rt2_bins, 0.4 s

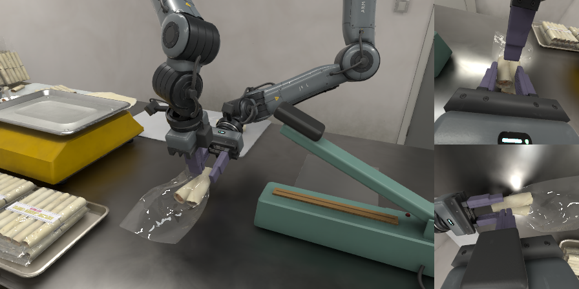R 492 -19 78, -31 3 -95, 94 -11 -31, 2. L 467 -12 49, 90 -15 -41, -17 -99 0, 39. Base. Camera 1076 210 433, -86 -27 -43, -30 95 1

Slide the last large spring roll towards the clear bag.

0 128 128 126 127 126 128 255 124 130 129 128 128 128 127 128 128 128
